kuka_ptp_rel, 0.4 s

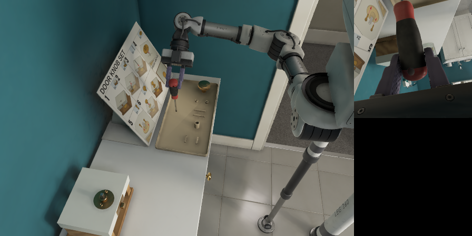R joints 86 84 -83 88 -46 92 96, 663 -209 196, 1 77 -64, -100 1 -1, 33. Torso joints 655. Base. Camera 492 546 926, 13 -63 -76, -98 -19 -1

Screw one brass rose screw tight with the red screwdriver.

PTP_REL {A1 -1.30, A2 -5.45, A3 0.77, A4 -9.83, A5 6.93, A6 5.97, A7 -4.95}
GRIP(0.0)
